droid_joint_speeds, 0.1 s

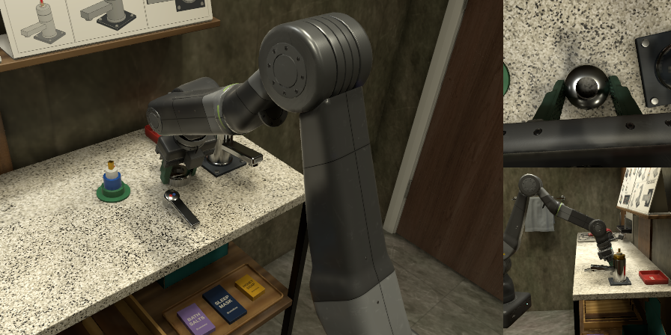R joints -16 34 82 -4 43 10, 642 86 838, 36 5 -93, 15 -99 0, 54. Torso joints 281. Base. Camera -210 382 1471, 72 -40 -56, -44 -90 8

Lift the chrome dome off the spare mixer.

[0.00, 0.00, 0.00, 0.00, 0.00, 0.00, 0.33, 0.000, 0.000, 0.000, 0.00]
